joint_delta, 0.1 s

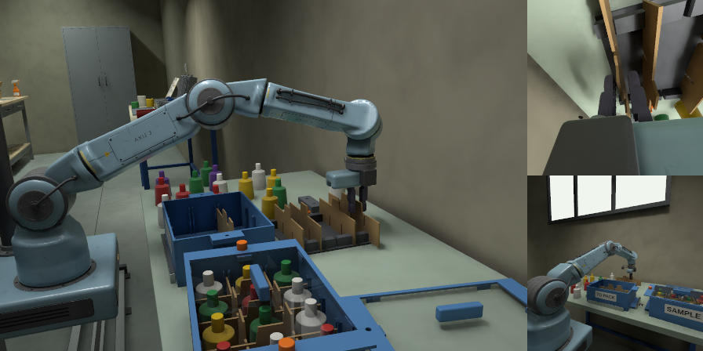R joints 5 60 -16 48 -11 88 47, 737 -132 70, 0 -1 -100, -100 0 0, 16. Torso joints 451. Base. Camera 253 -996 401, 27 93 -25, 95 -29 -4

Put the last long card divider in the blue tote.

R498495502527510471508500
